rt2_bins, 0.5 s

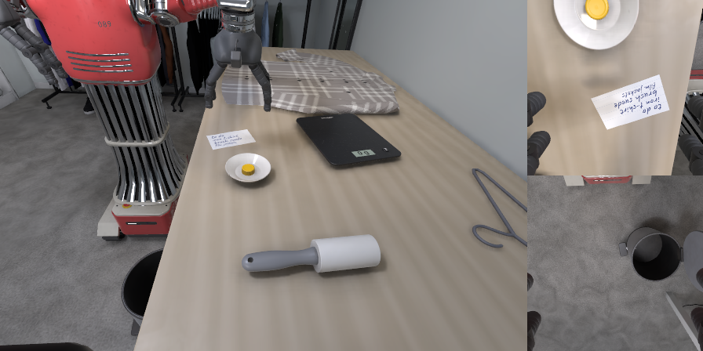R 505 34 967, 0 0 -100, 0 100 0, 126, tips 18 -74 147, 18 74 147, -18 74 147, -18 -74 147. L 518 498 929, -13 0 -99, -5 -100 1, 115, tips 18 67 148, 18 -65 149, -18 -65 149, -18 65 149. Camera 1063 513 1159, -76 7 -64, 5 100 5

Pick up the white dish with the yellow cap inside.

0 128 128 128 128 128 128 0 128 128 128 128 128 128 128 128 128 128 128 128 194 133 83 130 148 117 11 128 130 126 128 122 125 128 122 125 128 134 125
